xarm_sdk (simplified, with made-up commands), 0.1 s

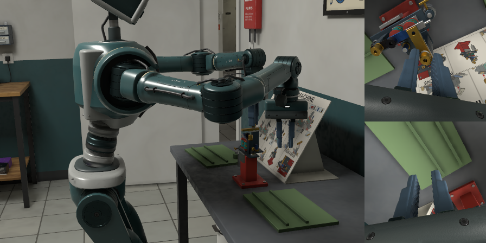R 469 -287 1038, 0 -1 -100, -95 32 0, 18. L 467 -29 1044, 0 -1 -100, 64 77 -1, 18. Base. Camera -25 -1442 1379, 17 96 -22, 98 -18 -3
right.set_servo_cartesian([469.1, -287.3, 1038.3, -179.9, -0.7, -108.5])
right.set_gripper_position(141)
left.set_servo_cartesian([466.7, -29.0, 1043.6, -179.5, 0.2, 140.5])
left.set_gripper_position(137)
base.move(0.0, 0.0, 0.0)

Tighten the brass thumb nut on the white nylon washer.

right.set_servo_cartesian([469.3, -286.8, 1038.7, -179.9, -0.7, -108.5])
left.set_servo_cartesian([466.7, -29.0, 1043.6, -179.3, -0.3, 169.0])
